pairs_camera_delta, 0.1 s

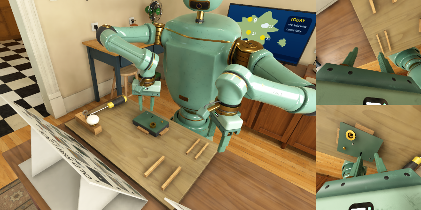R -49 10 815, -4 83 56, -100 -7 3, 35. L 186 113 605, -5 83 56, -24 -55 80, 59. Base. Camera 551, 4 -83 -56

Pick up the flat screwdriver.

R: position x=-26 y=-9 z=+11 rotation rx=+1.0 ry=-16.7 rz=-11.4 grip=+2 | L: position x=+0 y=+0 z=+0 | base forward=+0 left=+0 turn_left=+0.0
